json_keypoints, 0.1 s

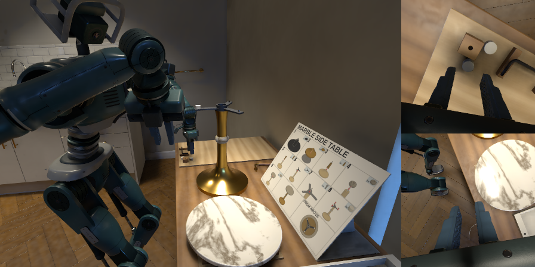R 369 -316 372, 0 41 -91, 100 2 1, 21. L 343 280 65, 1 0 -100, -42 91 0, 36. Base. Camera 496 -785 559, -8 93 -35, 100 8 -4
{"right": {"points": [368.9, -366.0, 481.1, 348.5, -316.8, 371.7, 389.0, -316.0, 372.0]}, "left": {"points": [342.2, 279.6, 185.2, 330.9, 304.9, 65.1, 354.7, 254.1, 65.2]}, "base": [0.0, 0.0, 0.000]}

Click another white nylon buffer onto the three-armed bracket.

{"right": {"points": [368.7, -366.0, 481.1, 348.2, -316.7, 371.7, 388.7, -316.0, 372.0]}, "left": {"points": [342.1, 279.6, 180.2, 330.9, 304.9, 60.1, 354.6, 254.1, 60.2]}}
